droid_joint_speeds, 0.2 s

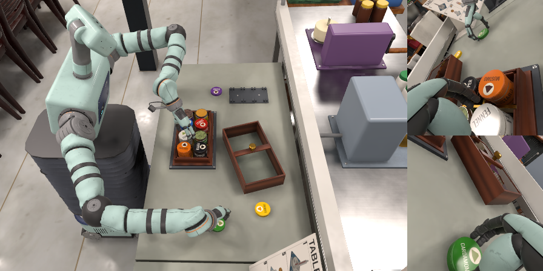R joints 54 80 -37 70 134 -73 -32, 593 -454 815, 0 0 -100, 71 71 0, 54, tips 13 6 105, 20 74 106, 5 71 105. L joints 111 34 -81 111 83 -75 86, 463 -103 878, 2 2 -100, -71 71 0, 60, tips 14 -3 104, 21 -75 105, 6 -76 105. Torso joints 135. Base. Camera 617 -945 1873, -6 64 -77, 100 3 -5

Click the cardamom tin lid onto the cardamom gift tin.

[0.00, 0.00, 0.00, 0.00, -0.01, 0.00, 0.01, 0.41, 0.000, -0.003, 0.000, 0.001, -0.013, 0.000, 0.002, -0.001, 0.000, 0.10, 0.24, 0.10, 0.09, 0.25, -0.01, -0.16, 0.07, -0.003, 0.007, 0.002, -0.002, -0.012, 0.000, 0.000, -0.007, 0.001, 0.000, 0.000, 0.000, 0.00]
